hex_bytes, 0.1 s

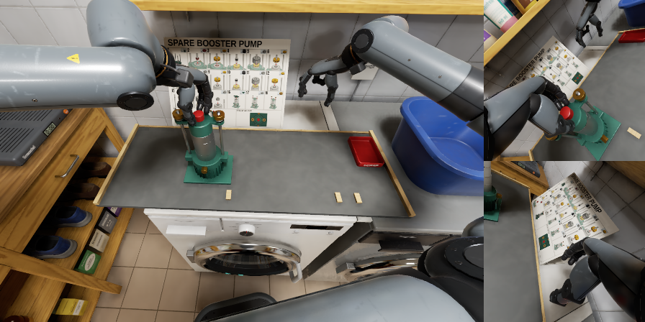R 228 380 559, 1 100 0, -74 1 68, 67, tips 16 5 124, 27 88 125, 6 89 125, -13 41 67. L -103 309 389, 0 100 -2, -41 -1 -91, 31, tips 17 -23 124, 26 -70 125, 6 -70 125, -13 -40 65. Base. Head -12 52. Camera 546, 0 78 62, 100 0 0

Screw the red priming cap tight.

8008008008008008004A780080080080080080080080080080080080080080080080A7F65BBAEB80080080080080080080080080080280080E800800800800800
